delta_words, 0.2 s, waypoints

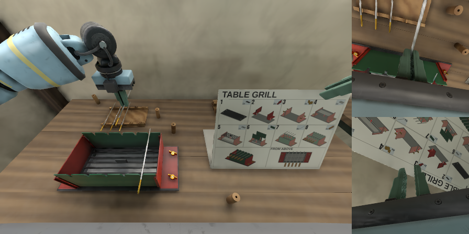R 377 164 241, -1 88 47, -76 30 -58, 16. L -198 292 352, -1 100 1, 100 1 1, 4. Base. Head 0 47. Camera 476, 0 73 69, 100 0 0

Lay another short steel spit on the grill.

R up 1 away 1 tipaway 0 L right 29 up 4 near 102 tipnear 1 ccw 1 close 4 B500500500 E495495
